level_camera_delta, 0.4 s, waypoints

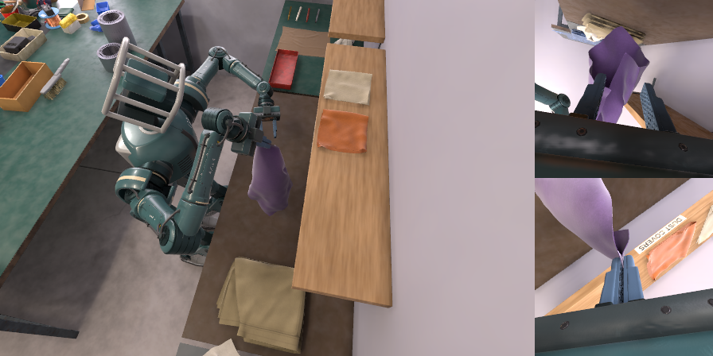R -3 693 551, 56 78 29, 22 -47 85, 2. L 5 949 798, 7 32 -95, 100 0 7, 45. Base. Camera 1929, 0 85 53, 100 0 0

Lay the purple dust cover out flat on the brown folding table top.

R501500503500493500503 L502498501499503501500 B500500500
